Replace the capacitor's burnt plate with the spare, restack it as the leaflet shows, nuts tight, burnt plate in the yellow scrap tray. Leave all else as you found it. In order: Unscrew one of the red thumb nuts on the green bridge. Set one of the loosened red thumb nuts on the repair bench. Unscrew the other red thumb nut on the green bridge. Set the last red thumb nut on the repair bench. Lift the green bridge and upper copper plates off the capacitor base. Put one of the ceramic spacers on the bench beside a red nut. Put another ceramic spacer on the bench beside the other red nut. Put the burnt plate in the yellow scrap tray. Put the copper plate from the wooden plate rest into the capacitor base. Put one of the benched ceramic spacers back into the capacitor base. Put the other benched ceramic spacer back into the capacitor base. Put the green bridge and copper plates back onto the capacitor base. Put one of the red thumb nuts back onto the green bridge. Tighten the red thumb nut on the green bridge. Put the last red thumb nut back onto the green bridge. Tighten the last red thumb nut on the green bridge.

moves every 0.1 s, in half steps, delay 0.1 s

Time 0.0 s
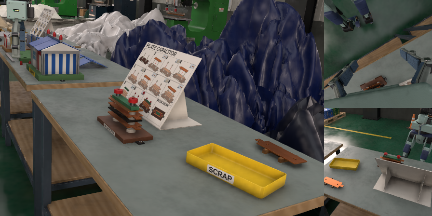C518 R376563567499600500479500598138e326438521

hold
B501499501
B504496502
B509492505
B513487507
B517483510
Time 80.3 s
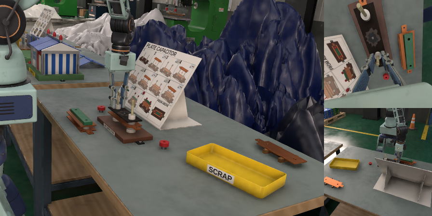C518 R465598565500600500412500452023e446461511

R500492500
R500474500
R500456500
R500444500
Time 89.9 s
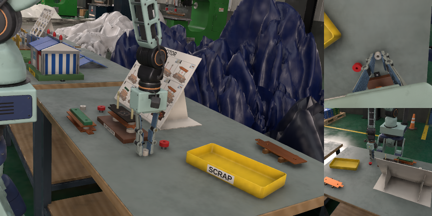C518 R492613502500600500412500452023e465463480

R500504500500500500540
R500502502500500500540
R498500500500500500537
hold
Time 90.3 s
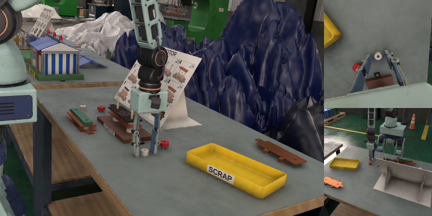C518 R492614502500600500412500452062e465463480

hold
hold
hold
R500490502
R499472502
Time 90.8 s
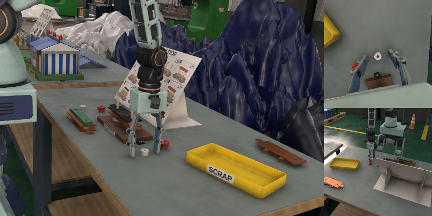C518 R492614502500600500412500452072e465463480

R495452514
R486434534
R477434557
R469448575
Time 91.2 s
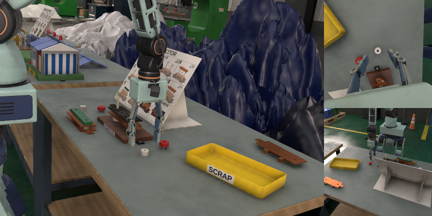C518 R490602508501600500412501452072e456455479

R464462591
R463470595
R463472593
R463472593
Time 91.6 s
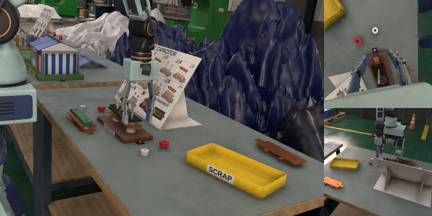C518 R483594527501600499412500452072e449452488

R462476591
R464480589
R469502575
R476532561
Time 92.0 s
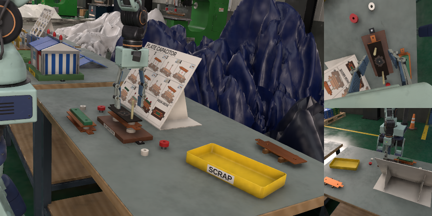C518 R475589546501600499412500452072e446453497

R485550539
R494550518
R499532504
R500514500
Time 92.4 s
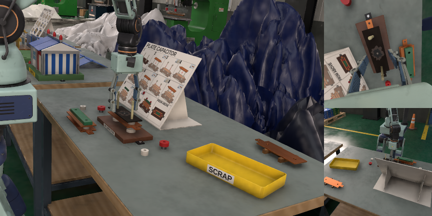C518 R472599553500600499412500452072e449459504

hold
hold
hold
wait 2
R502498500
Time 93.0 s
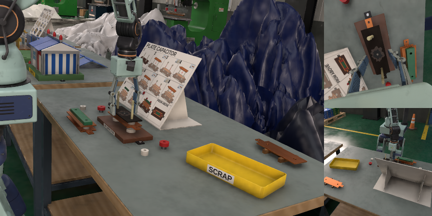C518 R472600553500600500412500452072e449459505

hold
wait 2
R500500500500498500460
R500500500500498500460
R500502498500500500460
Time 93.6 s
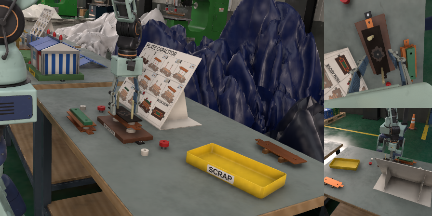C518 R472599553500600500413500451069e449459504

R500502500500500500460
R500500500500500500460
R500500500500500500490
R500490500500500500490
